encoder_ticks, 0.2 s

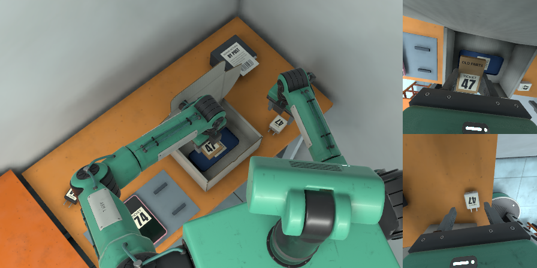R joints 13 11 -2 84 11 -96 61, 555 -322 78, 1 0 -100, -87 -49 -1, 68. L joints 51 9 -84 80 53 -82 93, 519 -48 126, 0 -1 -100, 38 -92 1, 54. Torso joints 932. Base. Camera -76 240 1629, 38 -17 -91, -34 -94 4
2200,2171,2023,3001,2175,952,2746,68,2632,2154,1092,2959,2649,1112,3112,54,932,0,0,2048

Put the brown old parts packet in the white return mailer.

2194,2169,2023,2982,2173,977,2742,68,2615,2146,1087,2925,2635,1138,3097,51,932,0,0,2048
